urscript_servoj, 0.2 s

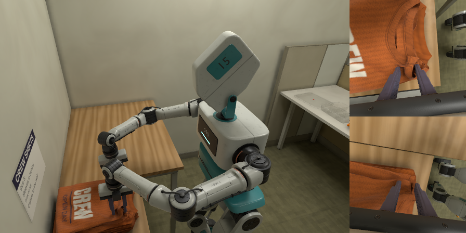R joints 76 20 -73 65 -100 101 134, 536 -129 870, -14 3 -99, -99 -1 14, 37. L joints 85 14 -86 65 -94 88 -39, 559 63 880, 0 -5 -100, -100 0 0, 39. Torso joints 341. Base. Camera 532 766 1771, -25 -82 -52, -96 28 2
servoj([1.3344, 0.3412, -1.2710, 1.1416, -1.7428, 1.7549, 2.3353]) # right
rq_move(182) # right
servoj([1.4748, 0.2456, -1.4926, 1.1407, -1.6466, 1.5403, -0.6754]) # left
rq_move(177) # left
set_torso([0.341])
set_base([0.000, 0.000, 0.0000])

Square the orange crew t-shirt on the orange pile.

servoj([1.3508, 0.3078, -1.2905, 1.0865, -1.7432, 1.7740, 2.2190]) # right
rq_move(196) # right
servoj([1.4725, 0.2542, -1.4935, 1.1626, -1.6481, 1.5393, -0.6626]) # left
rq_move(197) # left
set_base([0.000, 0.000, 0.0003])
